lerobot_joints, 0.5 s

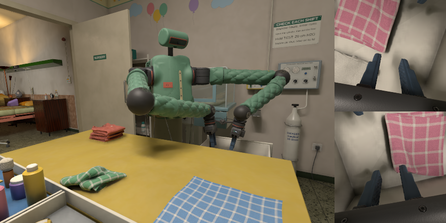R joints 78 6 -110 125 54 -81 78, 404 189 772, 19 11 -98, 73 -68 7, 31. L joints 88 68 -119 134 75 -60 -65, 476 269 772, -8 -20 -98, -75 66 -7, 31. Torso joints 653. Base. Camera 1330 -298 1143, -97 20 -16, 21 98 -2
{"right_j1.pos": 78.2, "right_j2.pos": 5.9, "right_j3.pos": -110.1, "right_j4.pos": 125.4, "right_j5.pos": 54.5, "right_j6.pos": -81.3, "right_j7.pos": 78.0, "right_grip.pos": 28, "left_j1.pos": 87.6, "left_j2.pos": 67.9, "left_j3.pos": -119.0, "left_j4.pos": 134.1, "left_j5.pos": 75.5, "left_j6.pos": -59.6, "left_j7.pos": -65.0, "left_grip.pos": 29, "t1.pos": 652.6, "forward.pos": 0.0, "left.pos": 0.0, "turn_left.pos": 0.0}

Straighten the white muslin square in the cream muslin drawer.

{"right_j1.pos": 79.6, "right_j2.pos": 6.7, "right_j3.pos": -107.4, "right_j4.pos": 120.6, "right_j5.pos": 57.7, "right_j6.pos": -77.9, "right_j7.pos": 72.3, "right_grip.pos": 28, "left_j1.pos": 89.6, "left_j2.pos": 66.6, "left_j3.pos": -116.9, "left_j4.pos": 129.0, "left_j5.pos": 81.7, "left_j6.pos": -62.7, "left_j7.pos": -70.0, "left_grip.pos": 29, "t1.pos": 652.2, "forward.pos": 0.0, "left.pos": 0.0, "turn_left.pos": 0.0}
